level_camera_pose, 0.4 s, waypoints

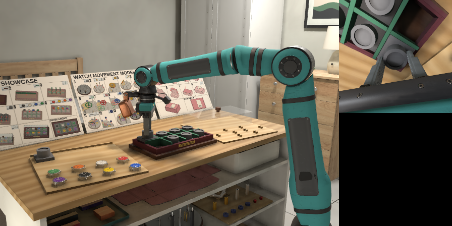R -87 405 1370, 0 100 0, -10 0 -100, 47. Base. Camera 485, 0 23 97, 100 -1 0
R478601593500600500490500400047 B500500500

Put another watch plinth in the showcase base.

R478606593500600500490500400043
